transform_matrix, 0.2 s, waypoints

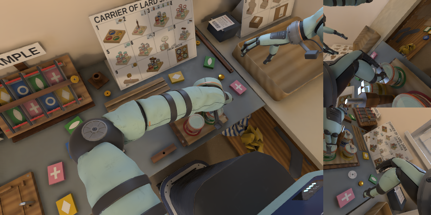R 423 -305 210, 0 0 -100, 82 57 0, 68, tips 13 -1 104, 18 79 106, 3 80 105. L 351 -121 111, 2 -4 -100, 1 100 -4, 9, tips 13 -24 104, 13 -55 106, 6 -37 55. Base. Camera 255 210 656, 33 -25 -91, -51 -86 6
right matrix: -0.574 0.819 -0.002 0.423 0.819 0.574 0.005 -0.305 0.005 0.001 -1.000 0.210; gripper: 0.068; thumb: 0.013 -0.001 0.104; index: 0.018 0.079 0.106; middle: 0.003 0.080 0.105
left matrix: -1.000 0.009 0.020 0.351 0.008 0.999 -0.040 -0.121 -0.020 -0.040 -0.999 0.111; gripper: 0.009; thumb: 0.013 -0.024 0.104; index: 0.013 -0.055 0.106; middle: 0.006 -0.037 0.055
base: 0.000 0.000 0.000

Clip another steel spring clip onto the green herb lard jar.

right matrix: -0.573 0.819 -0.002 0.422 0.819 0.573 0.003 -0.304 0.003 0.000 -1.000 0.211; middle: 0.004 0.080 0.105
left matrix: -1.000 0.009 0.021 0.350 0.008 0.999 -0.042 -0.121 -0.021 -0.042 -0.999 0.112; gripper: 0.013; thumb: 0.013 -0.022 0.104; index: 0.013 -0.058 0.106
